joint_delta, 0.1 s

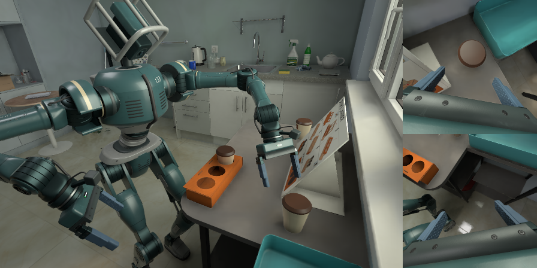R joints 61 93 -68 120 -73 53 -35, 397 -320 165, 32 47 -82, 83 -56 0, 110. L joints 92 34 -102 83 -99 53 28, 619 129 141, 43 -23 -87, -44 -90 1, 110. Torso joints 350. Base. Camera 837 -448 589, -63 64 -44, 73 68 -5

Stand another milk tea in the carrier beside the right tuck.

R500500500500500500499500 L474463533390587490298501 B500500500
